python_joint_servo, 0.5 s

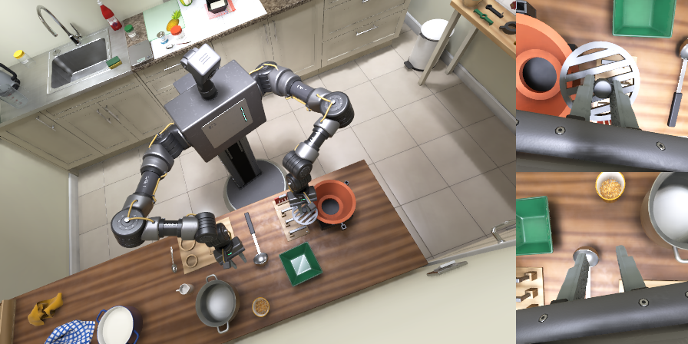R joints 113 39 -123 113 -60 -15 -16, 578 -298 239, 42 -4 -91, -7 -100 1, 36. L joints 104 12 -107 100 -65 -6 -25, 567 50 232, 30 -13 -95, -39 -92 0, 21. Torso joints 797. Base. Camera 833 -136 1348, -43 11 -89, 56 81 -18
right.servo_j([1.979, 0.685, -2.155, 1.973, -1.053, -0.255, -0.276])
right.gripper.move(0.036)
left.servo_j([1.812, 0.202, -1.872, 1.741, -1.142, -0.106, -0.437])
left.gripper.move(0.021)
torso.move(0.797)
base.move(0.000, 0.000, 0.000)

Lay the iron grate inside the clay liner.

right.servo_j([1.979, 0.690, -2.155, 1.974, -1.051, -0.256, -0.280])
left.servo_j([1.813, 0.413, -1.891, 1.831, -1.179, -0.135, -0.385])
left.gripper.move(0.000)
